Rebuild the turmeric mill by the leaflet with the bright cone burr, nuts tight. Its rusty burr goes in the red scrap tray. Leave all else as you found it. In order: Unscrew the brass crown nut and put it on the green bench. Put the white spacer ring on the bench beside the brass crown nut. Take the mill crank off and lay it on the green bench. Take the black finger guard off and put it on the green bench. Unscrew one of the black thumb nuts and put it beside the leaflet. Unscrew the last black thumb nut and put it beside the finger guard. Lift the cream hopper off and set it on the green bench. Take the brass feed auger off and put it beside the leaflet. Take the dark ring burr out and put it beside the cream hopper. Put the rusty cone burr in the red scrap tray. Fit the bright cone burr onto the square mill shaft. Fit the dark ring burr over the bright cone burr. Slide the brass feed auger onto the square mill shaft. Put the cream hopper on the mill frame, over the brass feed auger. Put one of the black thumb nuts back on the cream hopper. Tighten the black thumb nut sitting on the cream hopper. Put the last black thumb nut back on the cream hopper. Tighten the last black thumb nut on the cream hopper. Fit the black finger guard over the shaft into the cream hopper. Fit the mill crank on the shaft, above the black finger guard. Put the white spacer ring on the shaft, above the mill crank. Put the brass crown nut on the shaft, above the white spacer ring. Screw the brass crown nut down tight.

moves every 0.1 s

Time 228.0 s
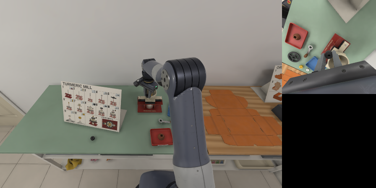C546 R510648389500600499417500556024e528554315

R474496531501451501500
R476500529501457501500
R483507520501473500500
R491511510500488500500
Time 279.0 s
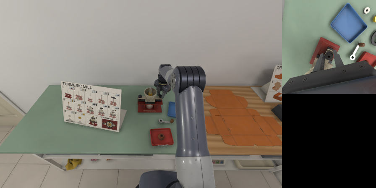C546 R536666403499600501576501435030e540567328

R500499499500441500500
R501500499500441499500
R501499499501442499500
R500499499501442500500
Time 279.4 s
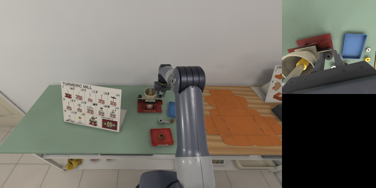C546 R536666403499600501598501519030e540567328

R501499499500442500500
R501499499500442499500
R501499499501441499500
R500499499501442500500
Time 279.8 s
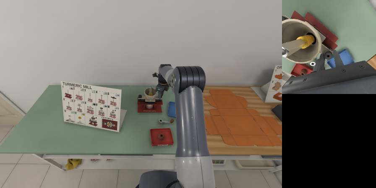C546 R536666403499600500546500589030e540567328

R500499499500443500500
R501500499500441500500
R501500499501441500500
R501499499501442500500
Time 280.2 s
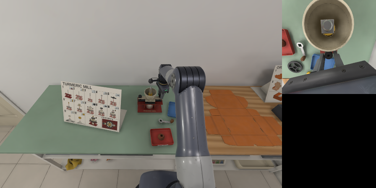C546 R536666403498600500461499592030e540567329

R500499499501441499500
R500499499501442499500
R499499498501445500480
R500499499500467500500
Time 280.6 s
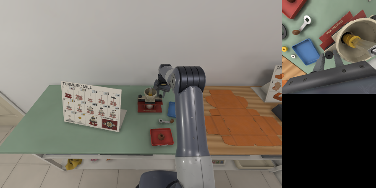C546 R536666403499600500405499530029e540567328

R501499499500488500500
hold
R501499499500505500500
R501499499500526500500
